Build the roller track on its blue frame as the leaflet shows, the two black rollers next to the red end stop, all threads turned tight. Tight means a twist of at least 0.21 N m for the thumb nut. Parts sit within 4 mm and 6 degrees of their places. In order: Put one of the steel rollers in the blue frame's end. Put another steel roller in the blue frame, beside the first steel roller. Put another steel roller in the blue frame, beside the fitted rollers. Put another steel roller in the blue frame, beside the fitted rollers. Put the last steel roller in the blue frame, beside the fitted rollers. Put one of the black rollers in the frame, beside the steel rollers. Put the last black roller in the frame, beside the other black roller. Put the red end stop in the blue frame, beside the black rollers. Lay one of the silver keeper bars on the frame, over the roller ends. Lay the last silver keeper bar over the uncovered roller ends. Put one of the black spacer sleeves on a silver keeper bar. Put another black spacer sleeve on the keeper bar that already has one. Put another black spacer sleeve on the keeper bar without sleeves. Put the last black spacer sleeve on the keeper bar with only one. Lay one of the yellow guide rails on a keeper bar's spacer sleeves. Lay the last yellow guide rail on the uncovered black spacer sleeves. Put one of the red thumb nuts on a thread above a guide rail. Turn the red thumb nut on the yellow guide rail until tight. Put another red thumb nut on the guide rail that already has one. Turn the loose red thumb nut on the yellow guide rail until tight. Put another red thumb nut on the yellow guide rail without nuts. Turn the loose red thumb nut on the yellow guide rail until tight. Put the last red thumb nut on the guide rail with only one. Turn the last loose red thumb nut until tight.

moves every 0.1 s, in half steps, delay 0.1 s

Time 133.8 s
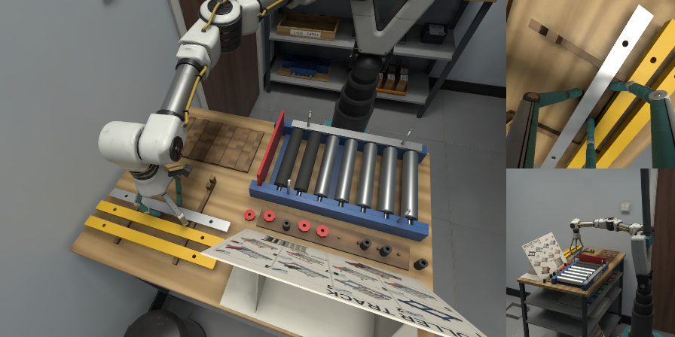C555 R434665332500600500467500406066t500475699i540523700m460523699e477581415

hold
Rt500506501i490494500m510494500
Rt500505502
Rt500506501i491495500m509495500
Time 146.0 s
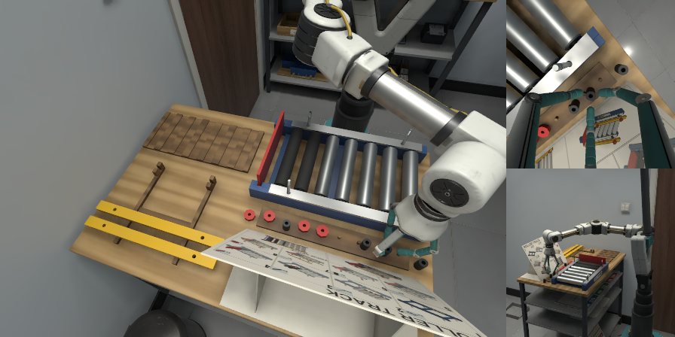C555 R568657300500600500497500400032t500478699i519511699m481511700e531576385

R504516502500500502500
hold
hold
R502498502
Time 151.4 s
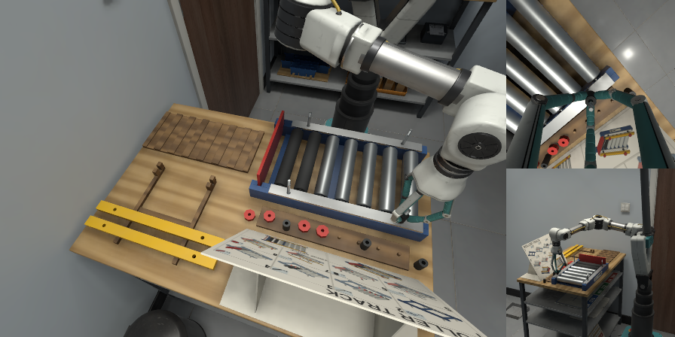C555 R578649316500600500497500400014t500487699i512507699m488507699e521567388

hold
hold
Rt500504498i495498498m507495497
Rt500499500i500499500m501500500
Ri501500500m499500500
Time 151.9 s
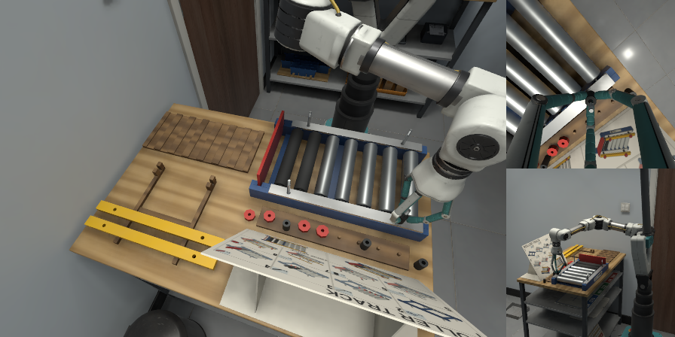C555 R578650316500600500497500400015t500487699i512507699m487507700e521568388

Rt500499500i501501500m499501500
Rt500498500i501501500m498501500
Rt500497500i502501500m498501500
Rt500495500i505502500m495503500
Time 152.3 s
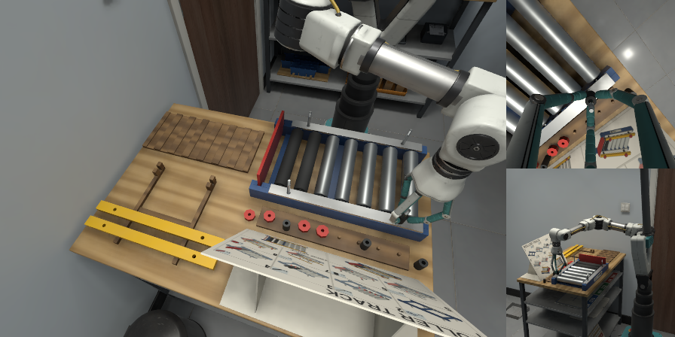C555 R578650316500600500497500400020t500484699i514508699m485508700e521568388

Rt500495500i504502500
hold
hold
R502488500
R502468502
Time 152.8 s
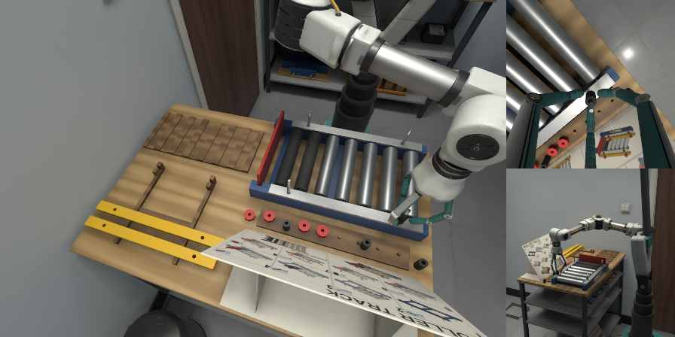C555 R578650316500600500497500400030t500479699i518510699m481511700e521568388

R500438500500498500500e506468504
R494406497500496500500
R471414485500492500500
R437454466500490500500
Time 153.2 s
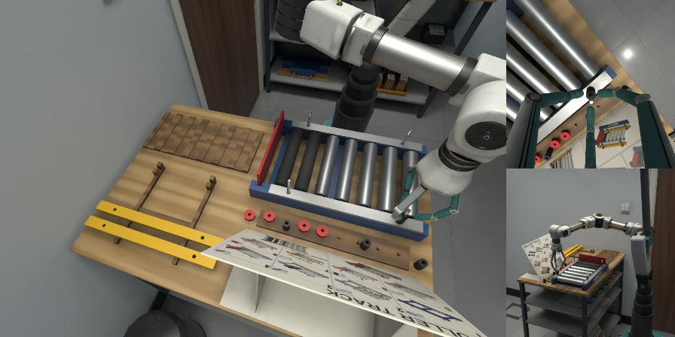C555 R577641315500600499498499400030t500479699i518510699m481511700e521563389

R408512452502488500500
R398554445502486500500
R419574457500486500500e497548492
R450576474500488500500e498546496
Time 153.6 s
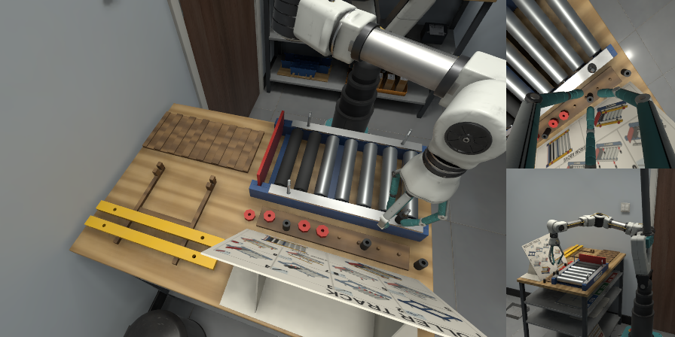C555 R564639308500600500504500400030t500479699i518510699m481511700e520565389

R477558488
R494534497
hold
hold
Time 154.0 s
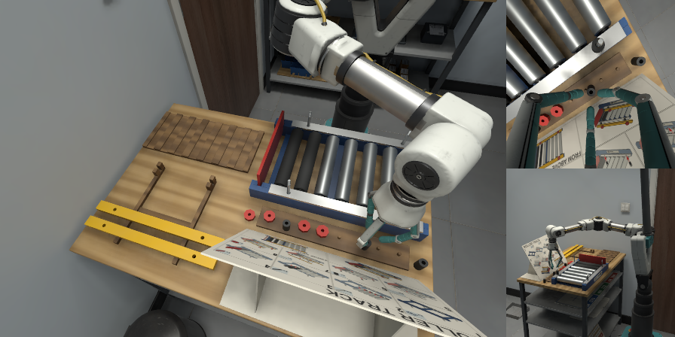C555 R557650304501600501510501400030t500479699i518510699m481511700e519571388

hold
hold
R502516500498500502500
R504534500
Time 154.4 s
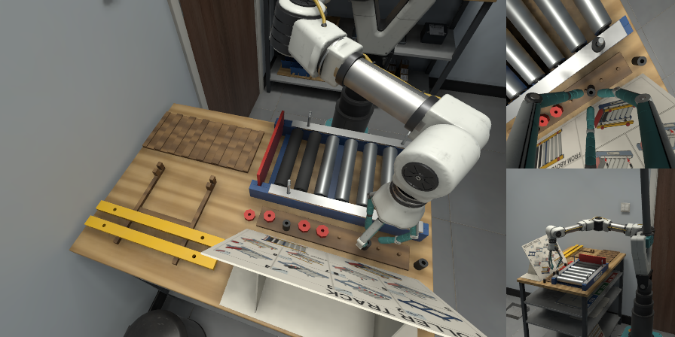C555 R557651304501600501510500400030t500479699i518510699m481511700e519571388

R504548502498500502500
R504548502
R502538502
R502528502
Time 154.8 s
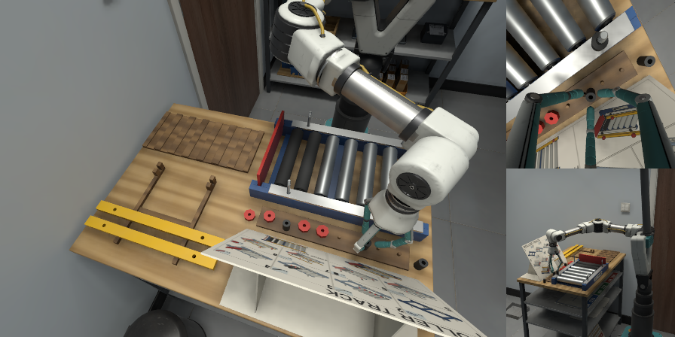C555 R557658304500600500510500400030t500479699i518510699m481511700e519575388

R502516500
hold
hold
hold
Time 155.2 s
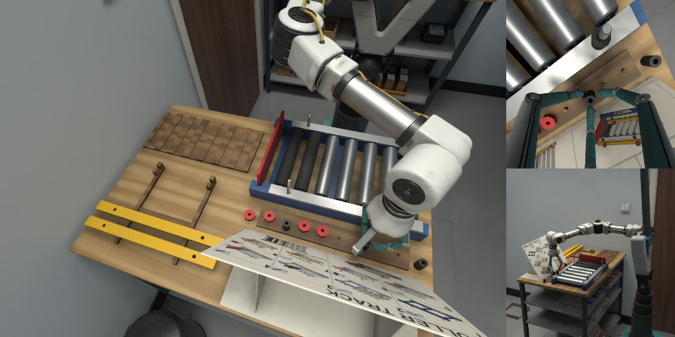C555 R557662304500600499510499400030t500479699i518510699m481511700e519577388

Rt500502500i498499500m503498499
Rt500504500i496498500m505497499
Ri496498500
Rt500504500i496498500m504498500
Rt500504500i496498500m503498500
Rt500504500i496498500m503498500
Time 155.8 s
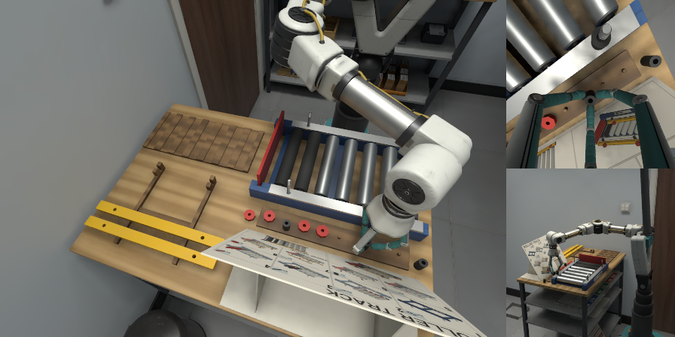C555 R557662304500600499510499400020t500483699i514508699m486508699e519577388

Rt500499500i500499500m504498500
Rt500503499i495497498m504498499
R502498502t500509497i489493495m510494496
Rt500510496i487493495m511494495
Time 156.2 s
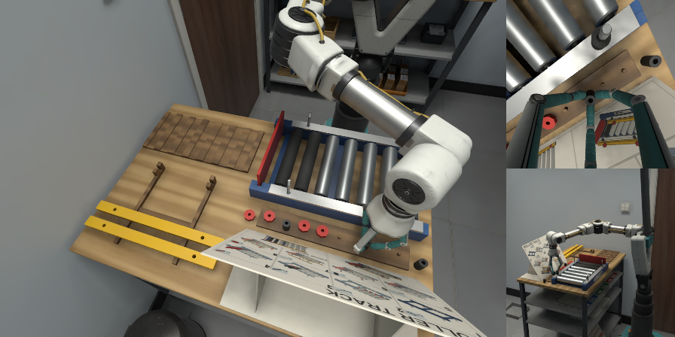C555 R557661304500600499510499400017t500484699i513507700m488507700e519577388

R502494502t500509497i488494496
R502478502
R497458506m511493496e496476504
R476438524i488493495m512492495e465462515
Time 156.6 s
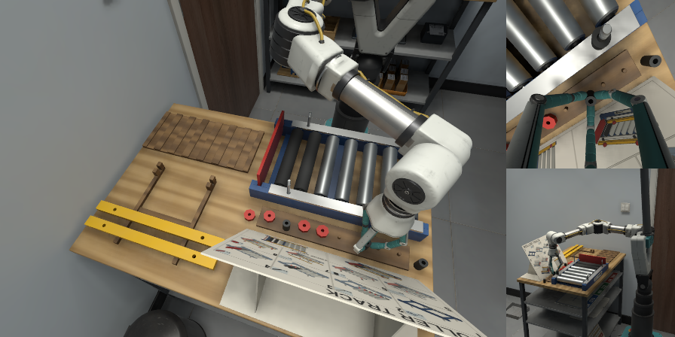C555 R557661304500600499510499400014t500486698i512507699m488507699e519577388

R448430544e431454532
R422428562i487493495e403452550
R412428571t500509497m513493495
R407428574m513492495
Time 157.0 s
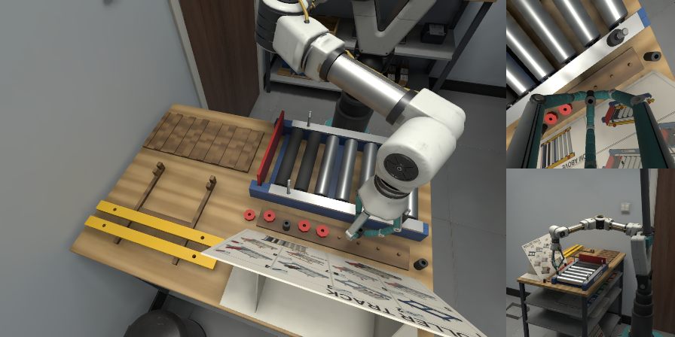C555 R550650310499600499510499400014t500486698i511506699m488507699e508569393

R405430576t500510497i486493495m514492494
R405430576i485493494m515491494
R407430576t500511497e419466575
R409430575i484492493m516491493e427468576
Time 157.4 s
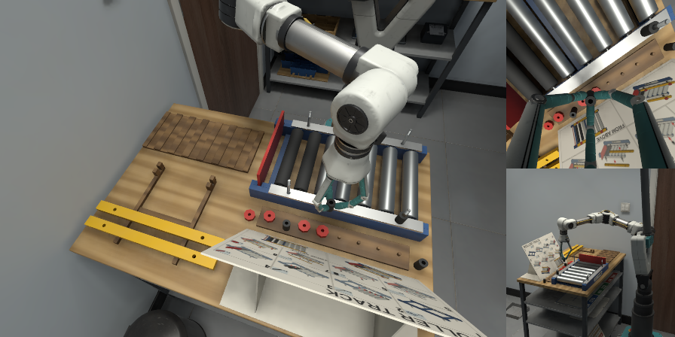C555 R533638322500600498510499400014t500486698i511506699m488507699e490562405

R411432573m517490493e433472577
R424442562t500511496i484491494e446480566
R442456549i484492494
R466472527
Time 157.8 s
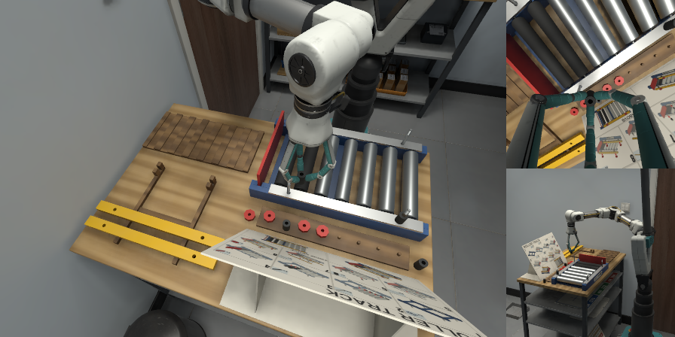C555 R517627335500600498510498400014t500486699i511506698m488506699e478557419

hold
R500496504
hold
hold
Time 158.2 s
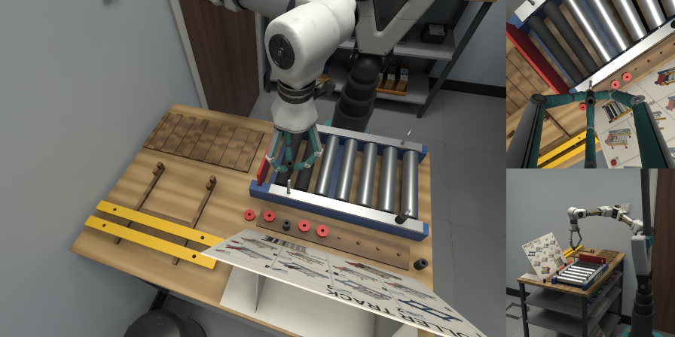C555 R513624338500600499510499400014t500487698i511506699m488507699e475556422

R504516502
R504532502
R504546502
R502546500
